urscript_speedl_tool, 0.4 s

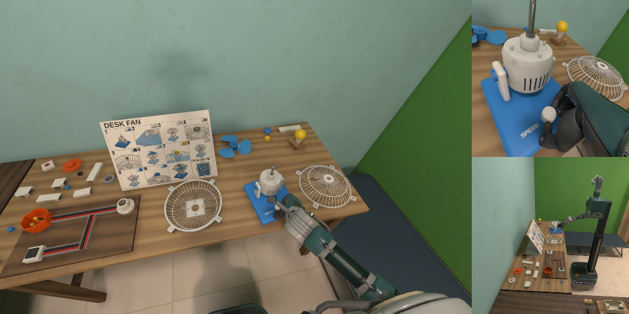R 166 695 340, -31 93 21, 55 0 83, 16, tips 17 25 107, 17 68 108, 6 44 74, -10 40 65, -22 39 59. Base. Camera 727, 0 75 66, 100 0 0

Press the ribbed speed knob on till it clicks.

speedl(in_tool([0.001, 0.002, -0.001, 0.00, 0.00, 0.00]), a=5)
rq_move(227)
set_thumb([-0.001, 0.003, 0.000])
set_index([0.000, -0.010, -0.004])
set_middle([0.000, 0.000, 0.000])
set_ring([0.000, 0.000, 0.000])
set_little([0.000, 0.000, 0.000])
set_base([0.000, 0.000, 0.000])
